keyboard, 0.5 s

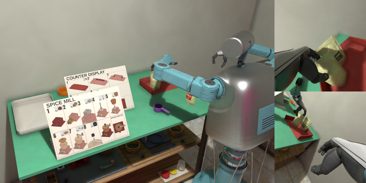R 636 723 1725, -13 98 11, -76 -17 62, 52, tips 15 14 124, 21 80 125, 4 80 126. L 165 803 1701, -9 98 16, 50 19 -85, 45, tips 15 -17 124, 21 -77 125, 4 -77 125. Base. Camera 936, 1 49 87, 100 -2 0

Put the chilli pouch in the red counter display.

L> d33 r76 s33 e11 z7 thumb -1 -3 1 index 0 3 0 middle 1 1 1
